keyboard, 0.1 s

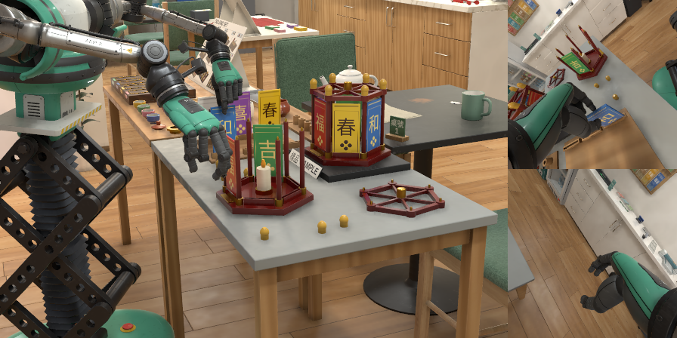R -100 411 1242, 1 100 -1, 77 -2 -64, 50, tips 15 14 124, 24 79 125, 6 80 125, -10 40 66, -22 39 59. L -105 485 2010, -1 100 0, -33 0 94, 9, tips 15 -30 124, 16 -63 126, 7 -43 74, -10 -40 66, -21 -39 59. Base. Camera 1398, -1 32 95, 100 3 0

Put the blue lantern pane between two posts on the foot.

L> f1 x1
